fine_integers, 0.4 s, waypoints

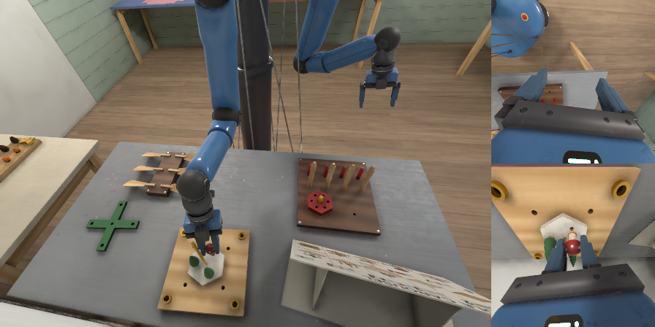R 429 -496 72, 31 -14 -94, 42 91 0, 29. L 310 287 173, 19 6 -98, 73 66 18, 94. Base. Camera 717 -487 721, -59 28 -76, 51 86 -8
42895,-49589,7210,6057,27359,-1049,2866,30990,28720,17306,12274,27253,1969,9400,0,0,0

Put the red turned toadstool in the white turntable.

42866,-49536,6950,6047,27352,-1058,38,30995,28730,17297,12274,27255,1967,9400,-2,-15,-1
